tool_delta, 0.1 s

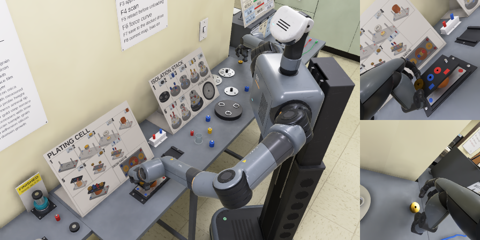R 403 1131 1868, 0 100 0, -33 0 94, 24, tips 17 19 108, 26 74 109, 6 44 75, -13 40 67. L -153 1110 847, 0 100 0, 65 0 -76, 11, tips 17 -27 107, 26 -64 108, 6 -45 63, -13 -42 57. Base. Camera 1167, 0 67 75, 100 0 0

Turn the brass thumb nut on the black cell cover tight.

R500500500500500500499t500500500i500500500m500500499r500500499 L500498499500500526489t501493497i499509496m500500501r500500500 B500500500
